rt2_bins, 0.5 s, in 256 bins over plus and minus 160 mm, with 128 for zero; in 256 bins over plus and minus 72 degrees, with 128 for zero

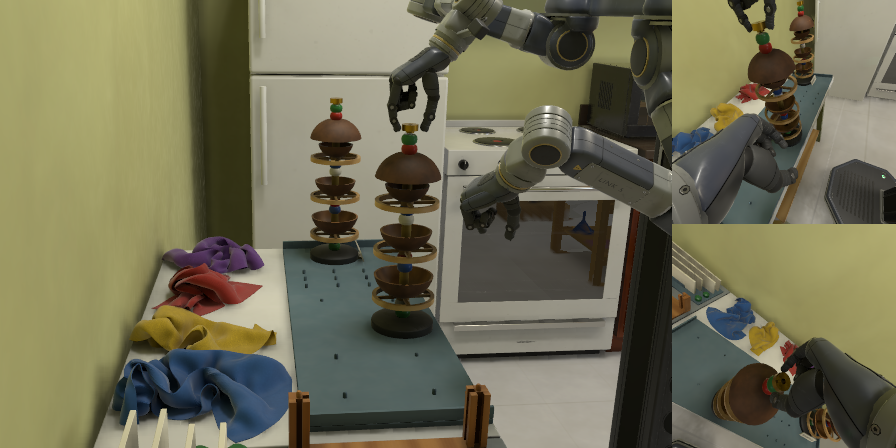R 469 57 404, 0 0 -100, 100 2 0, 21, tips 15 22 125, 15 72 126, 7 44 68, -9 40 59, -21 40 54. L 354 218 253, -29 -31 -91, -72 70 0, 19, tips 15 -23 125, 16 -71 125, 6 -43 74, -10 -40 66, -22 -39 60. Base. Camera 747 1347 601, -11 -95 -28, -99 11 1

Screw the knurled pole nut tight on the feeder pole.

0 129 127 128 128 128 219 201 128 128 128 128 127 128 127 127 132 128 127 130 129 127 132 128 127 128 128 128 128 204 128 128 128 128 128 128 128 128 128 128 128 128 128 128 128 128 128 128
